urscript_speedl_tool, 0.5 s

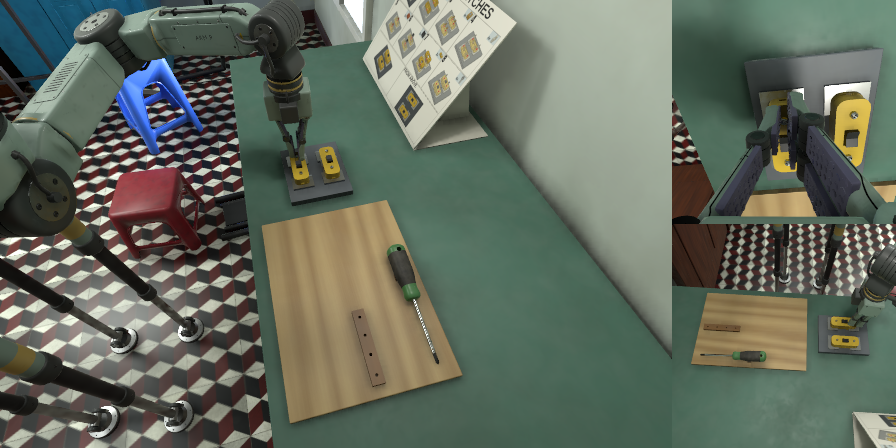R -96 497 561, 1 100 -1, 99 -1 14, 6. Camera 552, -2 81 59, 100 2 0

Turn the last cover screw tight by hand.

speedl(in_tool([-0.003, -0.008, 0.000, -0.01, 0.00, -1.38]), a=5)
rq_move(211)
